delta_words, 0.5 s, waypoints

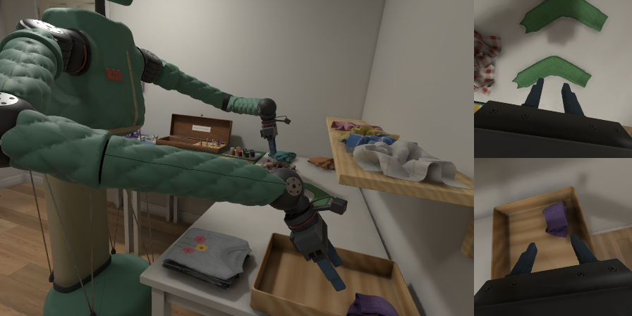R 239 347 452, 61 76 -21, -32 0 -95, 66. L 194 259 1161, 25 97 -8, -32 0 -95, 36. Base. Camera 1213, 2 25 97, 100 -8 0

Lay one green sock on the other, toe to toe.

R left 31 up 10 away 29 tipright 2 L right 0 B500500500
